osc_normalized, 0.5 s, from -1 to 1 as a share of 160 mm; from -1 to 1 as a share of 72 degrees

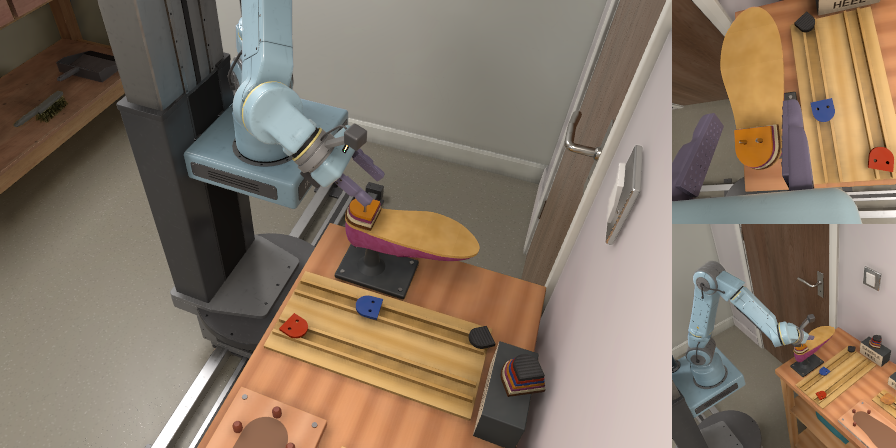R 422 -329 1050, 78 4 -62, 5 -100 -1, 51. Base. Camera 630 -936 1635, -27 65 -71, 92 39 1

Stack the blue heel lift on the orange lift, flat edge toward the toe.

[0.208, -0.377, -0.428, -0.002, 0.030, 0.035, -0.43, 0.000, 0.000, 0.000]
